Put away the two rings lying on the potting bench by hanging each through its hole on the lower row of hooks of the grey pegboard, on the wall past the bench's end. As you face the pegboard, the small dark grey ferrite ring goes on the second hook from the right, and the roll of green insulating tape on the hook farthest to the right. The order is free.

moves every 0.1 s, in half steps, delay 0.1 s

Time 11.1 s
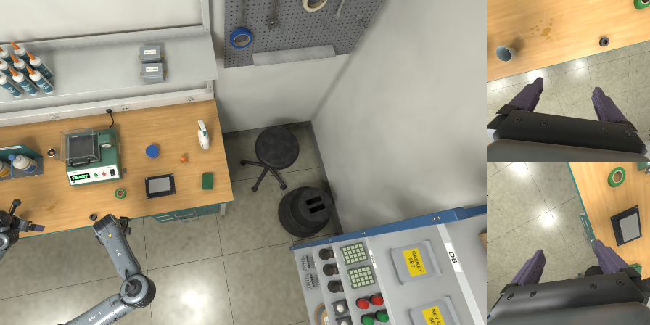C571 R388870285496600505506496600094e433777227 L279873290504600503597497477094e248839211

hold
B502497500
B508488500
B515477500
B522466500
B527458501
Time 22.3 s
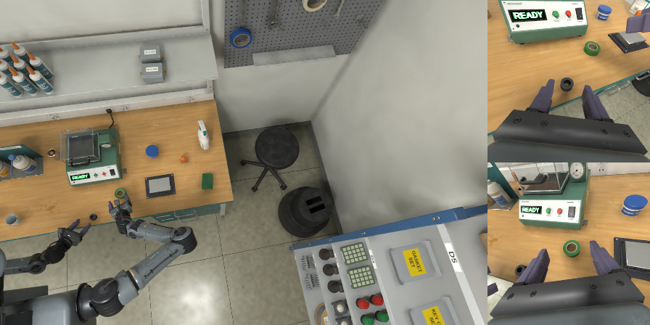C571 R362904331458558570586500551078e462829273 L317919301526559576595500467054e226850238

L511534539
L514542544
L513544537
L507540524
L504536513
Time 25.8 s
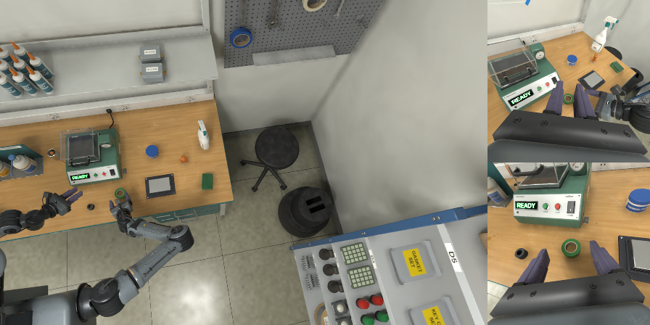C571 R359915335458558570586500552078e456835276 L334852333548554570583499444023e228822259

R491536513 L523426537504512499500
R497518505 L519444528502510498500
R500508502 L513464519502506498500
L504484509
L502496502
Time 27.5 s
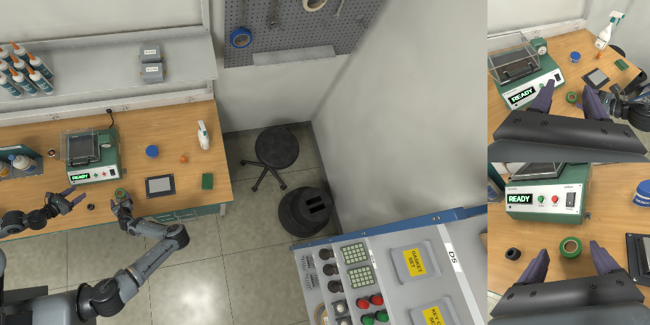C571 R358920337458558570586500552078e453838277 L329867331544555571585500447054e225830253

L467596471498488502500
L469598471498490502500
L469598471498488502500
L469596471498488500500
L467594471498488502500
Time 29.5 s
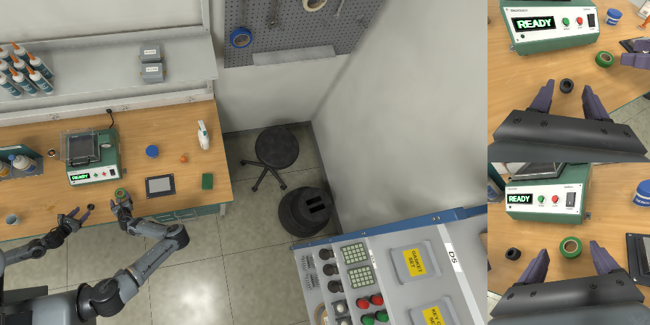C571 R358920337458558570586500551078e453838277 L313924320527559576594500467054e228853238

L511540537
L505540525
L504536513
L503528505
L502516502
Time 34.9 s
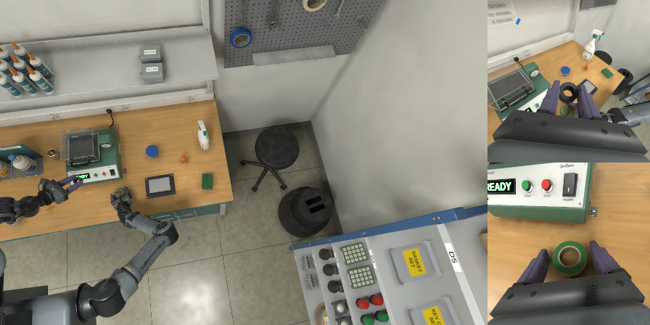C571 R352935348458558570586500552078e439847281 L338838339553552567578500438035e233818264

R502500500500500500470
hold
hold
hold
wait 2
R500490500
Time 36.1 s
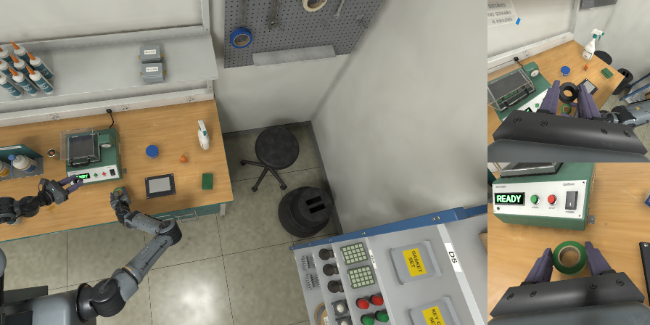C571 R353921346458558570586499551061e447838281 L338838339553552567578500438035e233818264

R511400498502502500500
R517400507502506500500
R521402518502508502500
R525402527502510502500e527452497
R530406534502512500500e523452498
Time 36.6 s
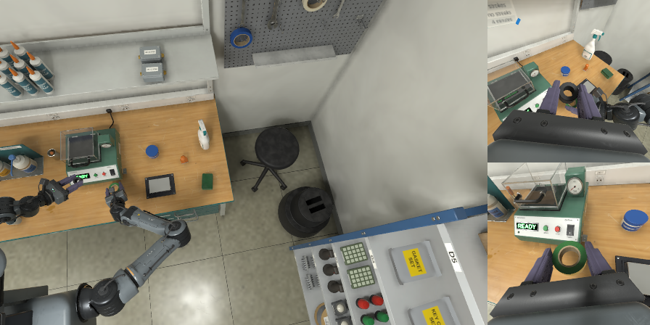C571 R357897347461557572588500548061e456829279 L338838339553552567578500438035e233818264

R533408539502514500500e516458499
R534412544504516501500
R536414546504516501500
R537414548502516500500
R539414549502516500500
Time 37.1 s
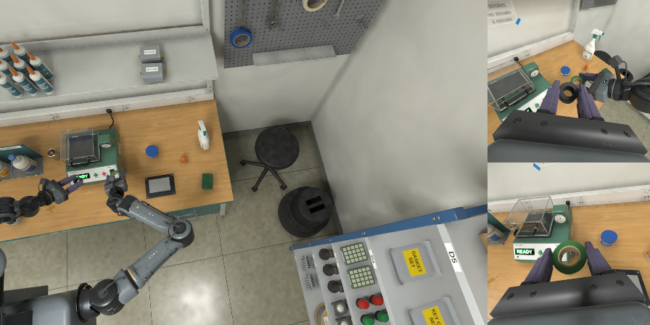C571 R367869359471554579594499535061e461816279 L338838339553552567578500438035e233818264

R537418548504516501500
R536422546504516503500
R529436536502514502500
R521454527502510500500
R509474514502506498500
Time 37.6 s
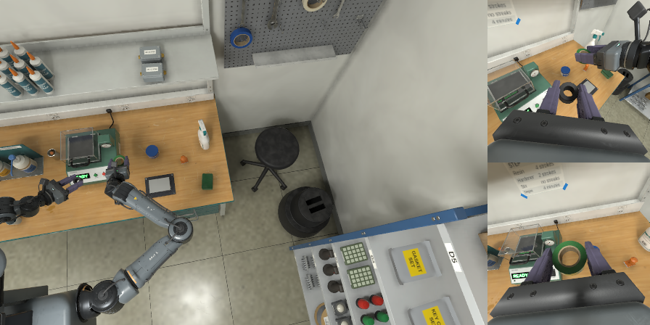C571 R376849371482552584598500522061e460810281 L338838340553552567578500438035e233818264

R503490505
hold
hold
R500500500
B501498500
B502495500
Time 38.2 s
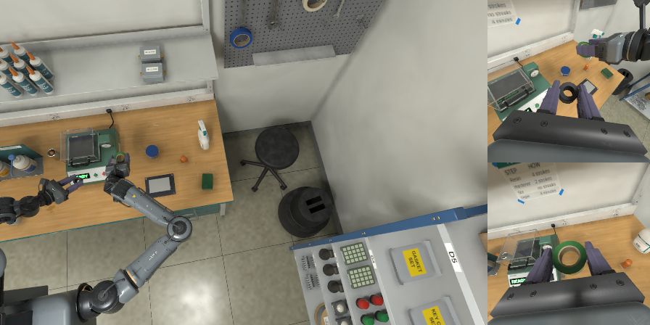C571 R377847372483551584598499520061e460809282 L338838339553552567578500438035e233818264

B504491499
B506486498
B508482498
B510478499
B511474498
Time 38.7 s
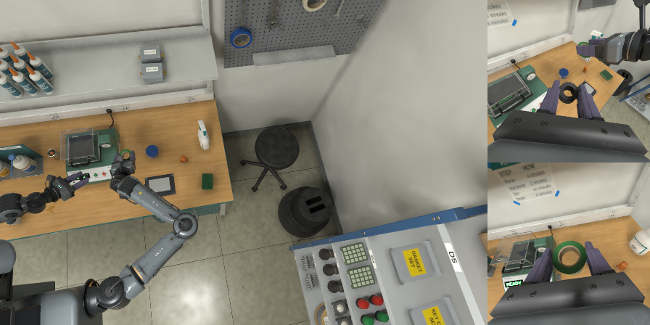C571 R386847377484551584598499519061e468809286 L346838345554552567578500437035e241818270

B513470498
B514467497
B516464497
B517461497
B519457496
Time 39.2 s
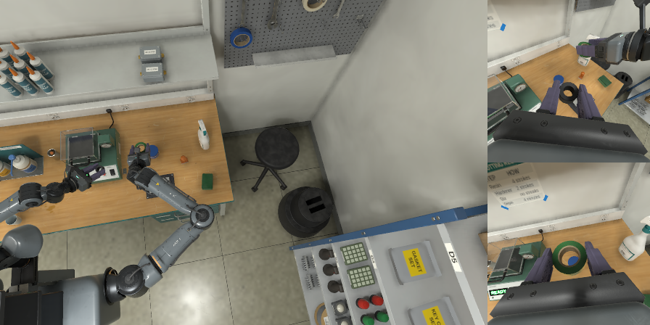C571 R404847388485551585598499518061e486809297 L365838356554552566577500436035e259818283

B520454496
B521451496
B522448496
B524445495
B525443495
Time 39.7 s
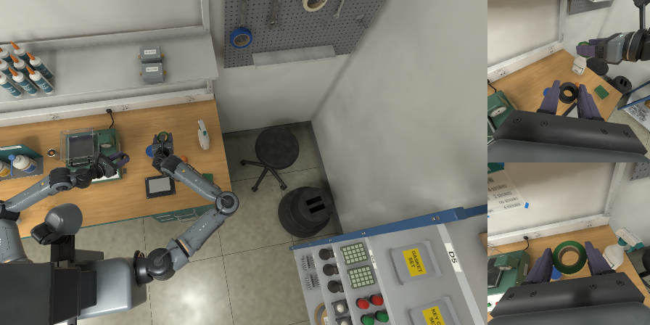C571 R433847404486551585599499517061e512809311 L392838373556552565576500435035e285818301

B525442495
B526440495
B527437495
B528436495
B528435495
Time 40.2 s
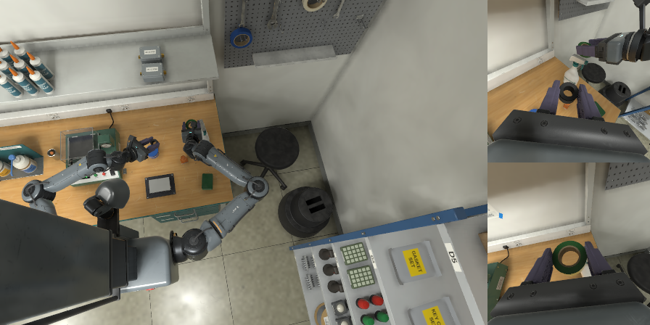C571 R467847423488551585599499515061e545809329 L427838393557552564575500434035e318818323

B529434495
B529433494
B529432494
B529432494
B530432495
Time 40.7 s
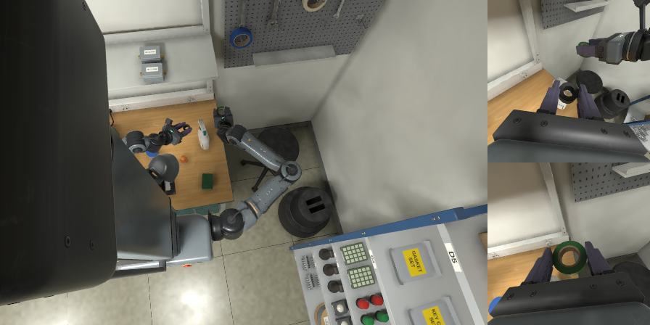C571 R506847443490551585599499512061e581809347 L464838414558552563573500432035e354818347

B530432495
B529432494
B529433494
B529434495
B528435495
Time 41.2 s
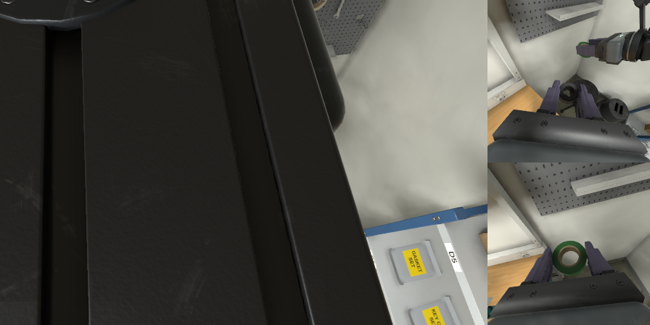C571 R544847463491551585599499510061e618809365 L502838434559552562572500430035e391818369

B527436495
B527438495
B526440495
B525442495
B524444495
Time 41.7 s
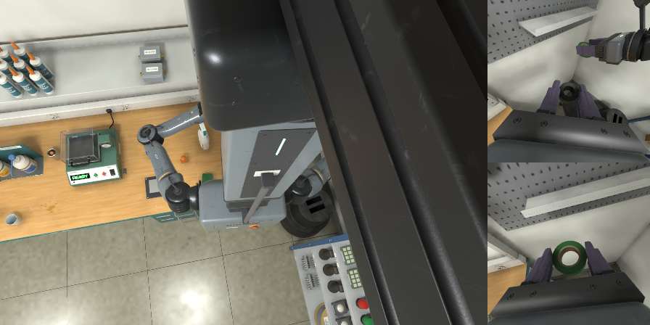C571 R580847480493551586600499508061e652809381 L538838452561552560571500429035e425818389

B523446495
B522449496
B521452496
B520455496
B519458497
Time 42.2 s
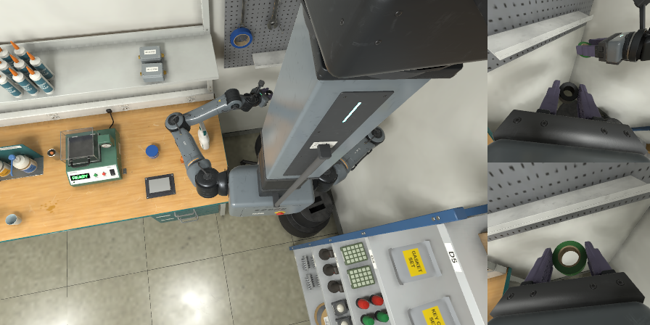C571 R610847493495551586600499507061e680809393 L567838466562552559569500428035e453818405

B517461497
B515464497
B514468497
B512472498
B511475498
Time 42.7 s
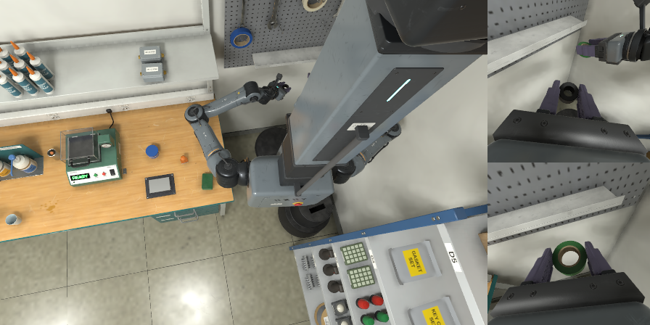C571 R630847502495551586600499506061e699809401 L587838476562552559569500427035e472818416

B509479498
B507483498
B506487499
B504491500
B502496500
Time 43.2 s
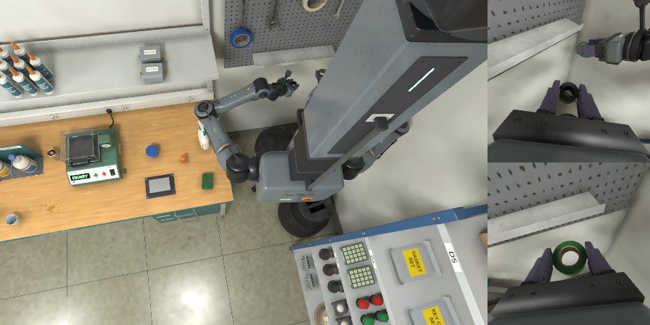C571 R639847506496551586600499505061e708809405 L596838480563552558568500427035e481818420

hold
hold
hold
hold
R511486504506502501500 L511488508504500501500
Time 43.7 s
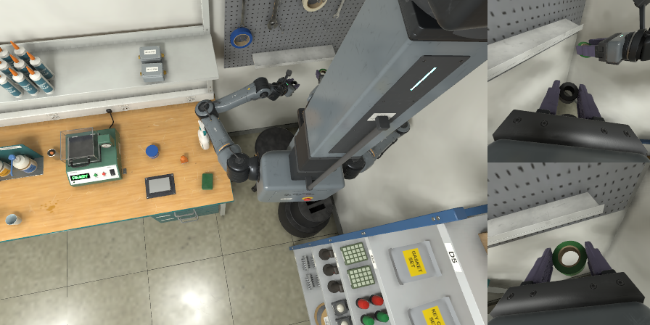C571 R640847506496551586600499505061e708809405 L596838480563552558568500427035e481818421

R525472507513502505500 L521472516509502504500
R540456512521502506500 L535454527517502507500
R550446514527504507500 L546442534522504511500
R556438515531504510500 L551432539526504511500
R558434516533504511500 L555426542528504512500
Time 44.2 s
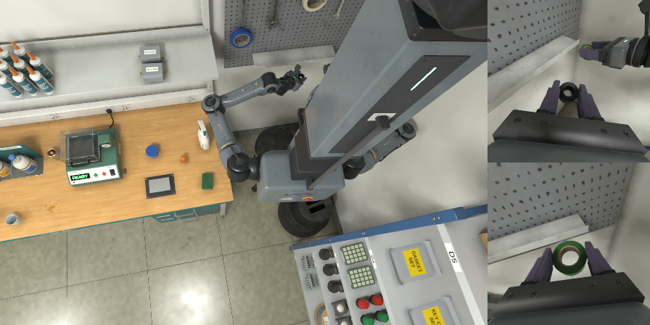C571 R651834509496533594600505502061e715809394 L606825488561546565565518426035e492811426

R560434516533504509500 L557426542529504510500
R560434514535504509500 L557426544529504510500
R560434514535506511500 L555426543528504512500
R560436514533506511500 L555426542528504512500
R558436514531504508500 L553430539527502509500
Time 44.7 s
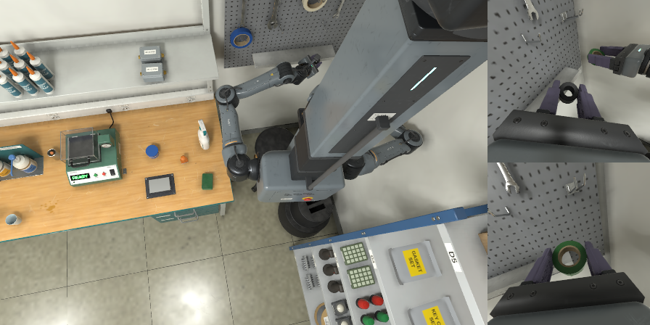C571 R667816513499502600599513500061e720809385 L622805499559534573559544432035e508798431

R555440511529504508500 L548436534523502509500
R541454508523504507500 L536452525517502507500
R525472505515502505500 L521468516511502504500
R512486502507502504500 L509484508508502502500
R504494501504502501500 L504494503
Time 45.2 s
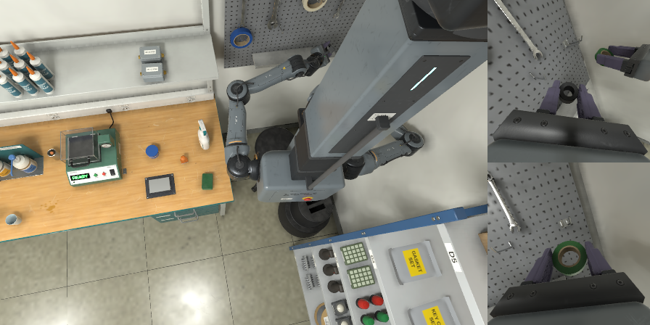C571 R677805515503484599598518500061e720809384 L631794505559526576555556438035e517790431

hold
hold
hold
R502486511 L501492516
R506468524 L503480535
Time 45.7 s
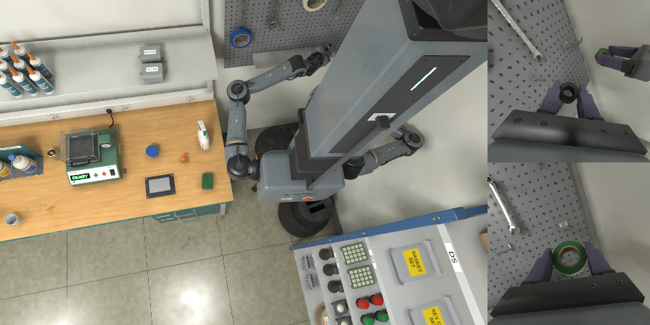C571 R677804516503483599598518500061e720809384 L631793507559526576555556438035e518790431

R509446538 L505466556
R511432547e489482526 L505462568
R512428553e485476534 L501476566
R510434553e482480539 L498492553
R503460547e480492539 L495508536
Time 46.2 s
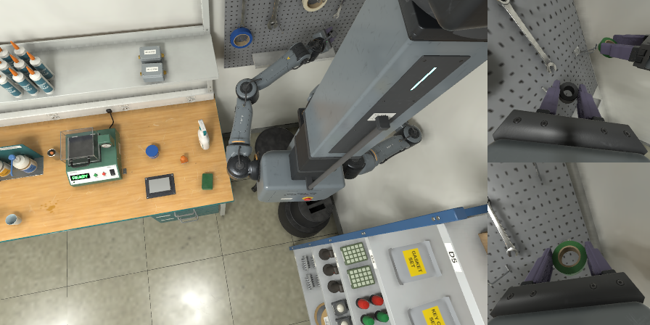C571 R680787529503483599598518500061e716805393 L632787523559526576555556438035e529786429

R498484540e479502533 L496514522
R498504530e485502524 L497520514502500500500
R498514520e489506514 L498520512506500501500
R497518514e492510511 L498522510512500502500
R498518512 L498512510520500502500
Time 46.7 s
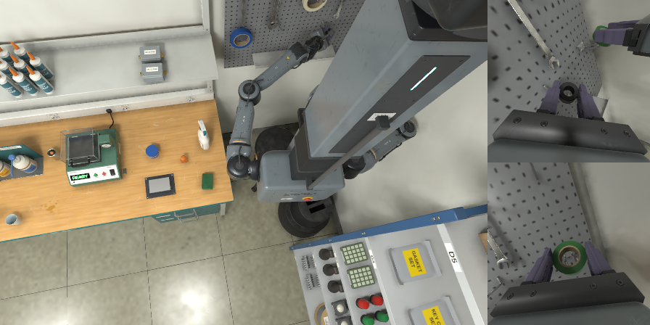C571 R680787536503483599598518500061e713806399 L631790527559524577555559440035e530788430

R498518512504500501500 L498516510525500505500
R498514510508500502500 L498506508531500506500
R496512509518500504500 L499506506533500507500
R499508506525500505500 L499506506533500507500
R499506504531500506500 L498506508533500507500
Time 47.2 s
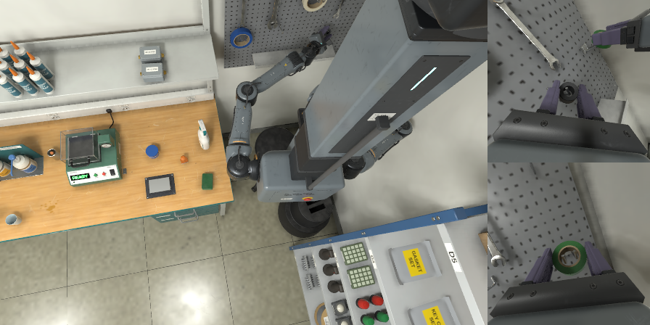C571 R679791539503472596598520503061e709811403 L631794529558503581550577461035e526793431

R499506506533500507500 L496504509534500505500
R498504508533500507500 L495502513533500507500
R498502510531500506500 L496504518531500506500
R498502512531500508500 L498504518529500506500
R497502514529500508500 L497506516525500505500
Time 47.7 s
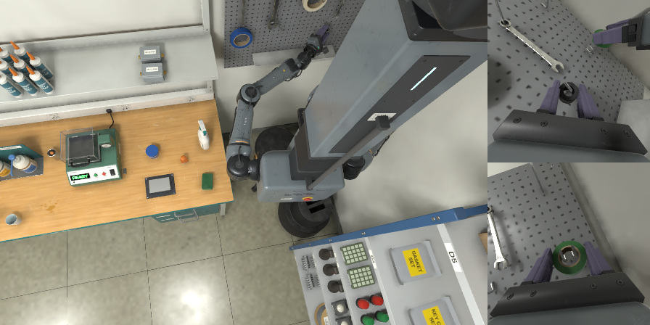C571 R679792541505447585597524510061e701819411 L630795533559484579546587484035e529797431

R497506514525502505500 L497508516522500504500
R497508514522502504500 L497508514518500504500
R498512512520500504500 L499504506
R498510510516500503500
R497508505 L500502500500500500500
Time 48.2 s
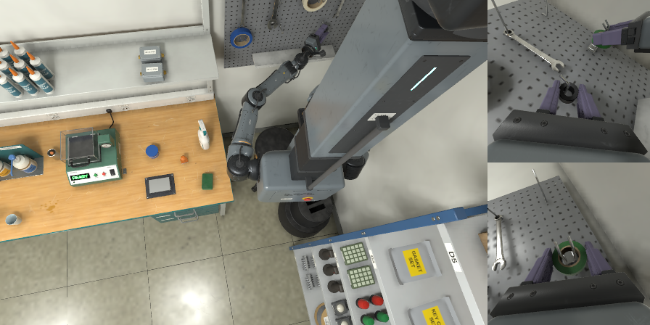C571 R678794545507429570596525515061e678828424 L629796536559474576543590497035e535803430

L500502500
hold
hold
R500500500500500500521 L500502500500500500540
R500500500 L500502500500500500540
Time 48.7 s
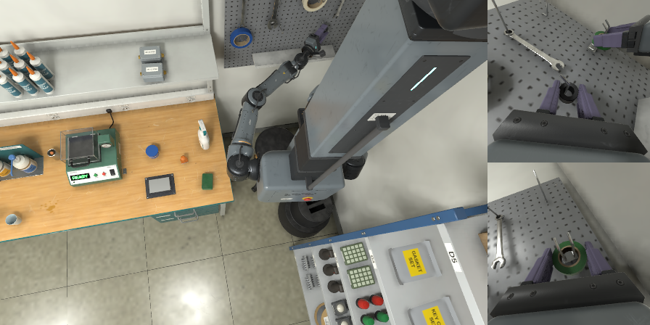C571 R678795545508429570595526515061e677829425 L629796536559473576544590498035e536803430

L500502500498500500540
L500502500498500500540
L500502500500500500540
L500498500500500500533
hold
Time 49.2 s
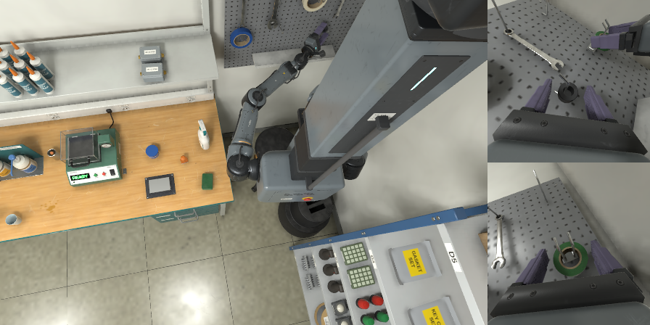C571 R678795545508429570595526515082e677829425 L629797536559473576544590498077e536803430

hold
R500500498 L500500498
R503504486 L503500486
R505508473 L506500471
R511514455498500500500 L511500453
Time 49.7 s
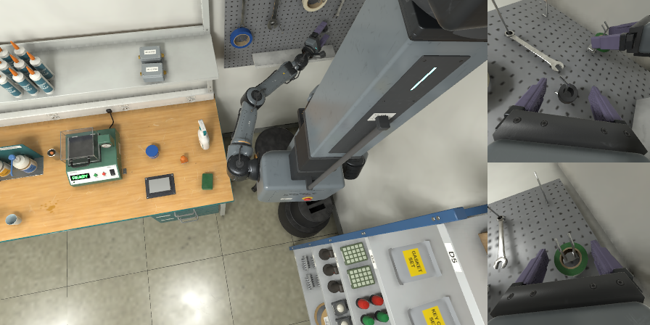C571 R678795543508429570595526515082e679829424 L630796534559473576544590498082e534802430

R512518439494500499500 L514498442498500500500
R510522429486500497500 L517498434490500498500
R507522422478500496500e602468420 L522502429482500496500
R507522426476500495500 L524504431476500495500
R505518434478498496500 L524506440473500495500
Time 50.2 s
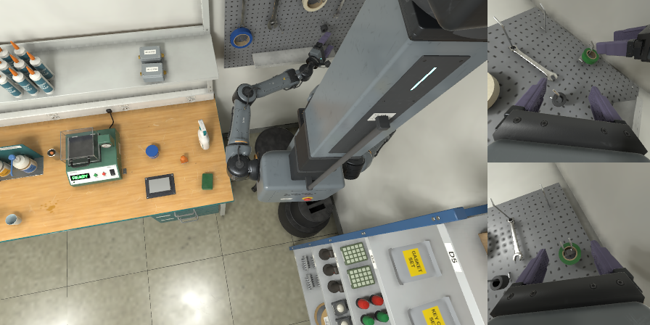C571 R681801525507438578596526511082e701826407 L634797517558480579545588489082e524798431

R502514451483498495500 L517504456478500496500
R502508468489500496500 L512502470486500497500
R501504486 L505502485492500498500
L501500496
hold
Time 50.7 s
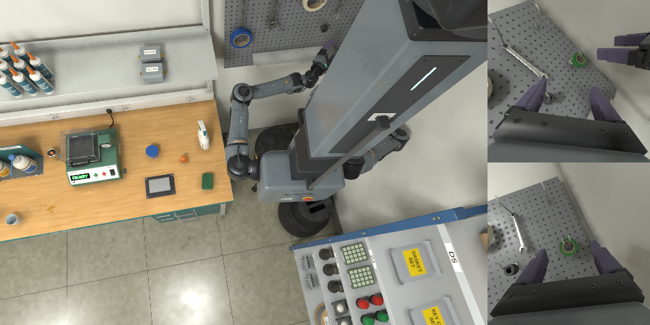C571 R681804515505448585597524509082e713821394 L637798507558490581548584476082e521797431

R500500500
hold
hold
hold
hold
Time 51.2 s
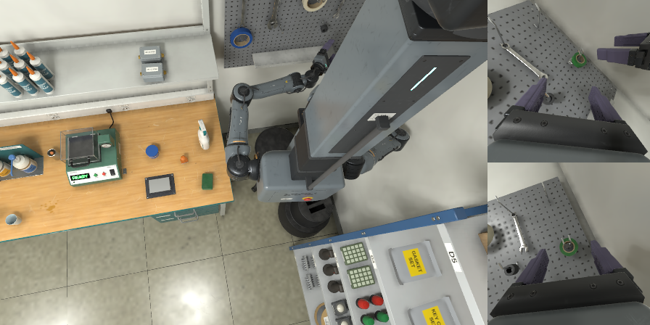C571 R681804515505447585597524509082e713821394 L637798507558490581548584476082e521797431

hold
hold
hold
hold
hold
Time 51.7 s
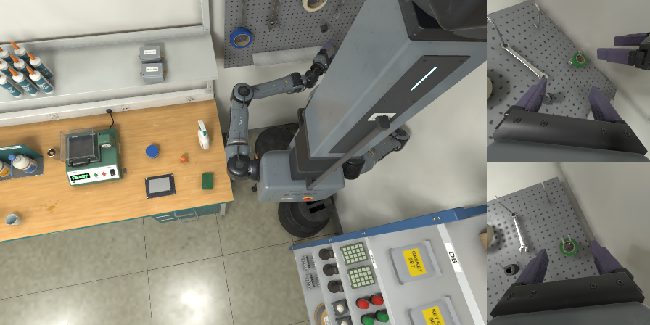C571 R681804515505447585597524509082e713821394 L637798507558490581548585476082e521797431

done
